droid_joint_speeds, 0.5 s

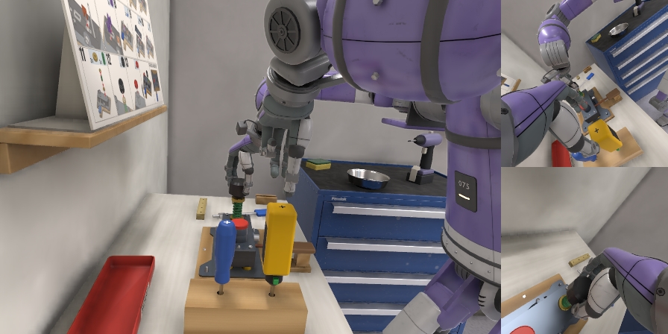R joints 113 44 -102 118 61 -108 140, 459 -215 159, 0 0 -100, 39 -92 0, 47, tips 14 14 124, 24 76 125, 6 76 126, -10 40 66. L joints 119 49 -89 109 118 -64 -40, 429 74 272, 0 0 -100, 8 100 0, 66, tips 15 -6 124, 24 -87 125, 6 -87 125, -10 -40 66. Torso joints 454. Base. Camera 552 501 403, -16 -95 -26, -99 14 9

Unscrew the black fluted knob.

[0.12, 0.62, -0.19, 0.42, -0.59, 1.11, -1.62, 0.70, 0.002, 0.038, -0.010, -0.001, -0.022, -0.005, 0.000, -0.020, -0.005, 0.000, 0.001, -0.010, -0.01, 0.00, 0.00, -0.01, 0.00, 0.00, 0.00, 0.31, 0.000, 0.000, 0.000, 0.000, 0.000, 0.000, 0.000, 0.000, 0.000, 0.000, 0.000, 0.000, 0.001, 0.000, 0.000, 0.000]
